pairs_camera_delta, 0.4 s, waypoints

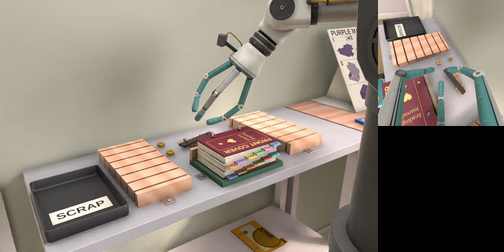R 31 -27 808, -62 73 30, 28 -16 95, 40, tips 0 -26 200, 23 13 200, -23 13 199. Base. Camera 1144, -2 -94 -35

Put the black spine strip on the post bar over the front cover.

position x=-13 y=+10 z=+31 rotation rx=+7.8 ry=-16.7 rz=-22.7 grip=-1 thumb thumb_x=+0 thumb_y=+0 thumb_z=+0 index index_x=+0 index_y=+0 index_z=+0 middle middle_x=+0 middle_y=+0 middle_z=+0 | base forward=+0 left=+0 turn_left=+0.0
